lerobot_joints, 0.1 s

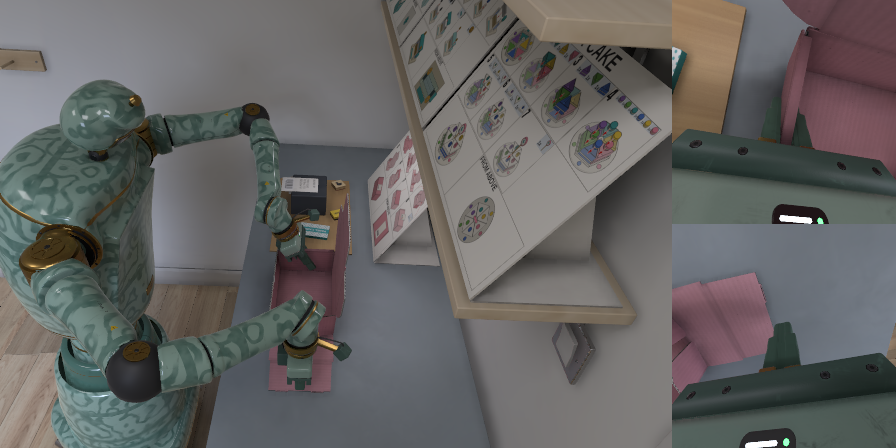R joints 107 51 -100 89 122 -100 69, 565 -316 67, 0 -1 -100, 0 -100 1, 0. L joints 110 24 -116 106 77 -76 117, 575 91 28, 51 0 -86, 0 -100 0, 9. Torso joints 225. Base. Camera 584 -935 993, 4 78 -62, 100 0 6
{"right_j1.pos": 106.5, "right_j2.pos": 50.9, "right_j3.pos": -99.6, "right_j4.pos": 89.1, "right_j5.pos": 122.5, "right_j6.pos": -100.4, "right_j7.pos": 69.0, "right_grip.pos": 0, "left_j1.pos": 110.0, "left_j2.pos": 24.2, "left_j3.pos": -116.1, "left_j4.pos": 106.1, "left_j5.pos": 77.3, "left_j6.pos": -76.2, "left_j7.pos": 116.7, "left_grip.pos": 8, "t1.pos": 224.7, "forward.pos": 0.0, "left.pos": 0.0, "turn_left.pos": 0.0}

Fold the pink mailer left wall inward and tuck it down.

{"right_j1.pos": 103.9, "right_j2.pos": 50.4, "right_j3.pos": -99.6, "right_j4.pos": 89.1, "right_j5.pos": 119.7, "right_j6.pos": -97.8, "right_j7.pos": 68.4, "right_grip.pos": 0, "left_j1.pos": 109.7, "left_j2.pos": 24.3, "left_j3.pos": -116.3, "left_j4.pos": 106.3, "left_j5.pos": 75.7, "left_j6.pos": -76.3, "left_j7.pos": 117.5, "left_grip.pos": 0, "t1.pos": 224.4, "forward.pos": 0.0, "left.pos": -0.1, "turn_left.pos": 0.0}
